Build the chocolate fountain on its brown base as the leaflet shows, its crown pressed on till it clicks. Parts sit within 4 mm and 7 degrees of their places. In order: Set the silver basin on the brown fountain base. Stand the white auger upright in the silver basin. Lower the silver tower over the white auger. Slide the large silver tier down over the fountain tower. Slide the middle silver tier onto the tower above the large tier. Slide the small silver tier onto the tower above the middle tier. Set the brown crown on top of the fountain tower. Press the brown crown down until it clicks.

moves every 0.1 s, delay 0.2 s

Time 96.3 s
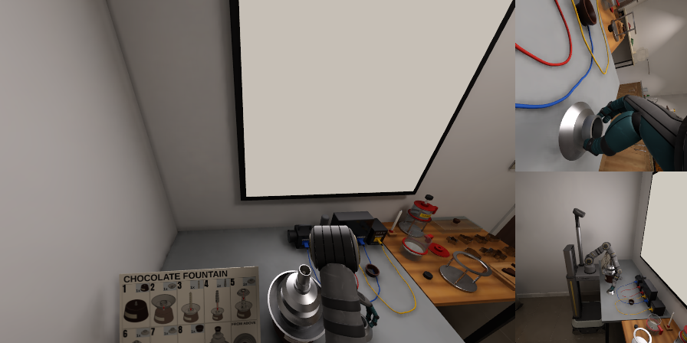C528 R590688323495588453599500490040t514518605i519568606m503573605e540579312

R500475500
R499458500
R498444500500498500500
R495430500500497500500
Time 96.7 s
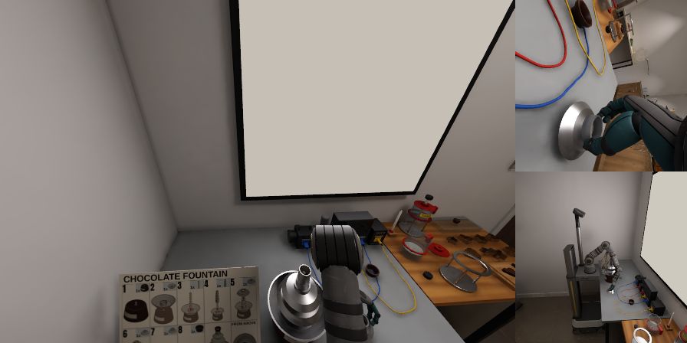C528 R590681323495588453599500490040t514518605i519568606m503573605e540575308

R491422500500494500500
R486417499500491500500
R480416499499487500500
R470419498499482500500
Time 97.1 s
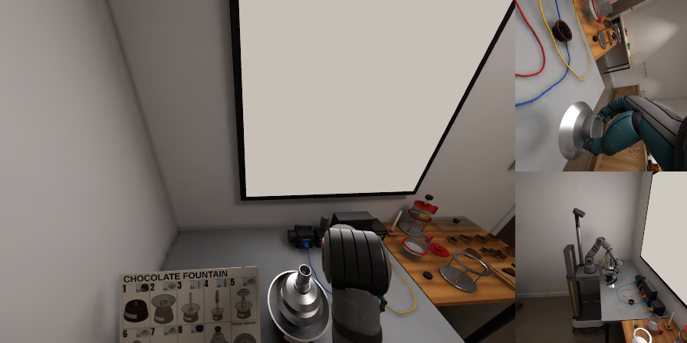C528 R588658323498589454600500495040t514518605i519568606m503573605e539562291

R461423497499476500500
R451429496499470500500
R444433496499466500500
R440436497499464500500
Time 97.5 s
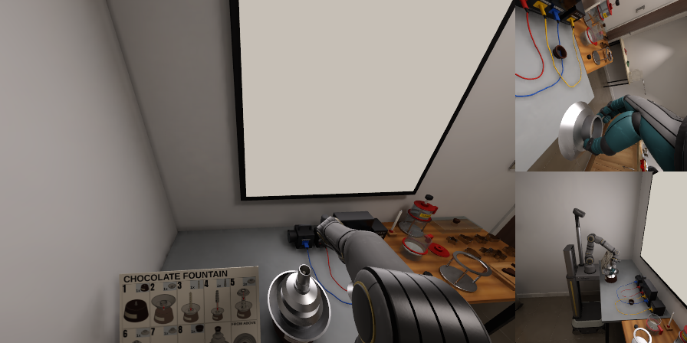C528 R579636323507589454599500515040t514518605i519568606m503573605e540556273

R439439498499465500500
R440447500499466500500
R440459504500468500500
R440476508499469500500
